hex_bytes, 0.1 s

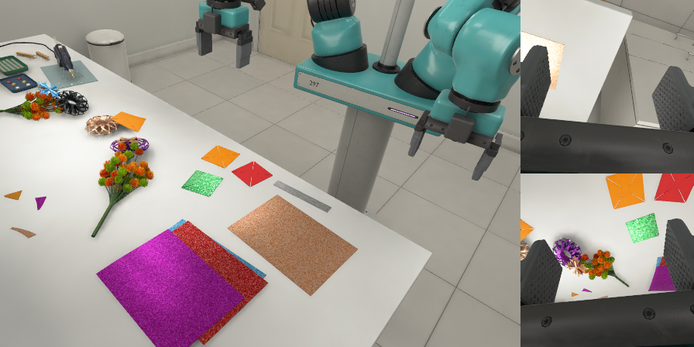R -61 309 802, 0 100 0, 83 0 -56, 94. L 338 349 507, 0 100 0, 83 0 -56, 94. Camera 1286, 4 62 78, 100 -6 0

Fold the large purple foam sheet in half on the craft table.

8027FF8028008038026CF8008018018008017FF000
